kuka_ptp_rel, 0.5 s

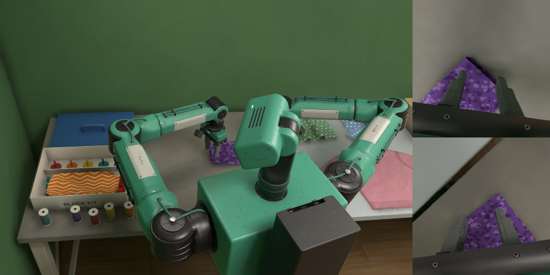R joints 101 64 -109 118 89 -79 9, 498 -325 47, 1 1 -100, -69 72 0, 42. L joints 90 6 -96 84 90 -84 4, 572 -86 49, 1 0 -100, 96 27 1, 44. Torso joints 537. Base. Camera -485 436 1136, 68 -32 -66, -38 -92 5

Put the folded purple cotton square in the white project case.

R: PTP_REL {A1 -1.47, A2 1.83, A3 0.00, A4 4.62, A5 -1.91, A6 0.50, A7 16.49}
R: GRIP(46.7)
L: PTP_REL {A1 -0.83, A2 1.71, A3 -0.45, A4 5.47, A5 -1.18, A6 0.05, A7 16.94}
L: GRIP(46.9)
